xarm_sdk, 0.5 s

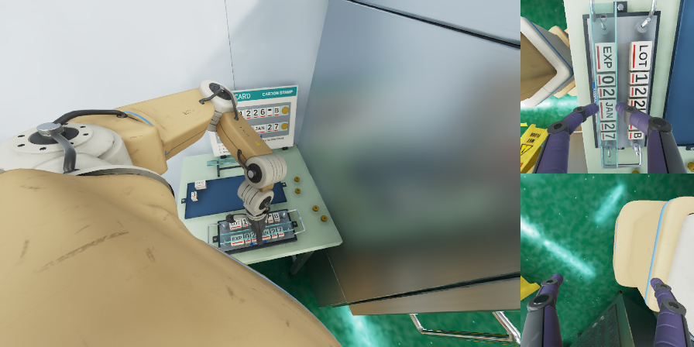R -3 -304 596, 0 0 -100, 0 100 0, 126, tips 0 -74 146, 0 74 147. L 230 219 926, 0 0 -100, 58 81 0, 24, tips 0 20 145, 0 -20 146. Base. Head 43 50. Camera 69 52 1520, 46 44 -77, 68 -73 0
right.set_servo_cartesian([-3.0, -303.8, 596.4, -179.9, -0.1, -180.0])
right.set_gripper_position(850)
right.move_thumb(0.0, -74.5, 146.1)
right.move_index(0.0, 73.7, 146.7)
left.set_servo_cartesian([229.7, 219.0, 926.4, -180.0, 0.0, 144.3])
left.set_gripper_position(159)
left.move_thumb(0.0, 20.2, 145.4)
left.move_index(0.0, -20.0, 146.3)
base.move(0.0, 0.0, 0.0)
head.move(43.2, 50.4)

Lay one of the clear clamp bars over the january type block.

right.set_servo_cartesian([-2.9, -303.9, 596.4, -179.9, -0.1, -180.0])
right.move_thumb(0.0, -74.4, 146.1)
right.move_index(0.0, 73.6, 146.8)
left.set_servo_cartesian([229.7, 219.6, 924.0, -181.2, 0.1, 144.3])
left.set_gripper_position(59)
left.move_thumb(0.0, -0.9, 136.4)
left.move_index(0.0, 12.0, 131.3)
base.move(0.1, 0.1, 0.0)
